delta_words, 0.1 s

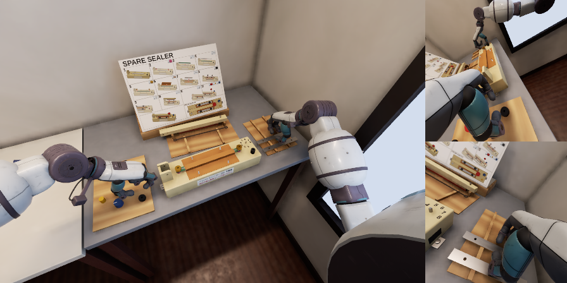R 284 657 613, -8 100 -5, -35 1 94, 11, tips 24 36 133, 26 80 135, 9 55 93. L -254 620 324, 1 100 -1, -85 0 -53, 16, tips 24 -33 133, 26 -84 135, 9 -54 93. Base. Head -24 48. Camera 1496, 0 75 66, 100 0 0

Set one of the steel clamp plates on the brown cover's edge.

R down 6 tipaway 0 open 1t500500500i500500500m500500500 L right 0 open 1t500501500i500500499m500500500 B500500500
